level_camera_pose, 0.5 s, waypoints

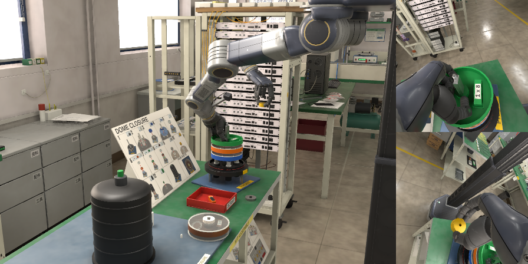R 274 323 1762, 0 100 0, 71 0 -70, 24, tips 14 25 124, 24 63 125, 6 64 125, -10 43 56, -22 42 51. L 115 445 1593, 39 92 -10, -21 -1 -98, 13, tips 18 -27 107, 17 -65 108, 6 -45 62, -10 -43 56, -22 -42 51. Base. Camera 611, 0 25 97, 100 0 0
R569581690500600500571500430024t500500500i500500500m500500500r500500500l500500500 L529611648539592490479499402013t500500500i500500500m500500500r500500500l500500500 B500500500

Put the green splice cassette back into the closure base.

R568581690500600500571500430009t502517495i498489496m500494498 L529611648539592490479499402022t499507500i499492500m500500501r500500501
